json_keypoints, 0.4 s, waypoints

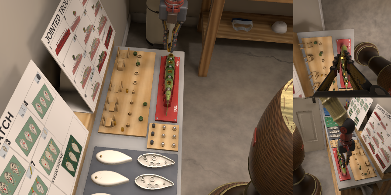R 554 -257 116, 0 0 -100, -99 -16 0, 9. Base. Camera 397 633 852, 17 -63 -76, -96 -28 2
{"arm": {"points": [553.2, -257.4, 235.9, 567.7, -255.1, 116.0, 539.5, -259.8, 115.9]}, "base": [0.0, 0.0, 0.000]}

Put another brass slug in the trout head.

{"arm": {"points": [544.8, -261.4, 213.8, 554.3, -260.2, 93.8, 534.6, -263.9, 93.8]}, "base": [0.0, 0.1, 0.000]}
